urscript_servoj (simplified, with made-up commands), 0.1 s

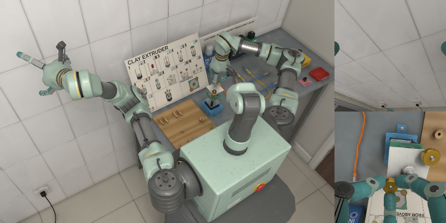R joints 80 60 -79 101 -133 115 120, 483 -361 173, 0 0 -100, 46 89 0, 17, tips 0 -16 146, 14 8 147, -15 8 146. L joints 83 -16 34 120 22 -144 102, 572 356 542, 91 24 -35, 25 -97 -2, 142, tips 0 82 147, 71 -41 147, -71 -41 147. Torso joints 450. Base. Camera -253 419 1236, 52 -35 -78, -54 -84 1
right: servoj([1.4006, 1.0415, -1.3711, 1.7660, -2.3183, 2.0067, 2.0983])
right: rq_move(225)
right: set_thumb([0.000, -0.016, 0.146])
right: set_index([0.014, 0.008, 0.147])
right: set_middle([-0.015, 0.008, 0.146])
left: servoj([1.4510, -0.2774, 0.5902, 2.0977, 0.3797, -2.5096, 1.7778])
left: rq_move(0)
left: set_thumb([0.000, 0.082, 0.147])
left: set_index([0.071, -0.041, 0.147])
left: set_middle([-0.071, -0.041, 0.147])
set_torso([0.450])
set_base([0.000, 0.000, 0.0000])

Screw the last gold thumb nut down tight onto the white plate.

right: servoj([1.3353, 1.0321, -1.2805, 1.7597, -2.3775, 2.0687, 2.6140])
right: rq_move(251)
right: set_thumb([0.000, -0.013, 0.145])
right: set_index([0.009, 0.006, 0.144])
right: set_middle([-0.011, 0.005, 0.144])
left: servoj([1.4487, -0.2784, 0.5896, 2.0998, 0.3800, -2.5088, 1.7774])
set_base([0.000, 0.000, -0.0001])
